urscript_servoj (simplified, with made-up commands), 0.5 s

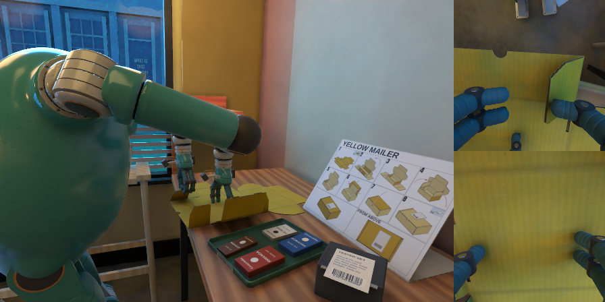R joints 76 34 -77 88 73 -78 -13, 459 -61 18, 0 1 -100, 13 99 1, 101, tips 0 -60 145, 12 58 146, -12 58 146. L joints 76 42 -78 113 72 -75 -11, 357 38 56, -1 -14 -99, 14 98 -14, 41, tips 0 30 130, 12 -28 131, -12 -28 131. Torso joints 473. Base. Camera -39 -792 401, 56 80 -20, 82 -57 3
right: servoj([1.3321, 0.6006, -1.3378, 1.5274, 1.2729, -1.3652, -0.2246])
right: rq_move(52)
right: set_thumb([0.000, -0.060, 0.145])
right: set_index([0.012, 0.058, 0.146])
right: set_middle([-0.012, 0.058, 0.146])
left: servoj([1.3238, 0.7335, -1.3535, 1.9807, 1.2598, -1.3159, -0.1865])
left: rq_move(171)
left: set_thumb([0.000, 0.030, 0.130])
left: set_index([0.012, -0.028, 0.131])
left: set_middle([-0.012, -0.028, 0.131])
set_torso([0.473])
set_base([0.000, 0.000, 0.0000])

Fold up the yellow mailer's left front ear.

right: servoj([1.3222, 0.5849, -1.3541, 1.5043, 1.2529, -1.3523, -0.2219])
right: rq_move(56)
right: set_thumb([0.000, -0.055, 0.147])
right: set_index([0.012, 0.064, 0.146])
left: servoj([1.2207, 0.9703, -1.3555, 2.2511, 1.2026, -1.2629, -0.1583])
left: rq_move(172)
left: set_thumb([0.000, 0.029, 0.130])
set_torso([0.472])
set_base([0.000, 0.000, -0.0001])
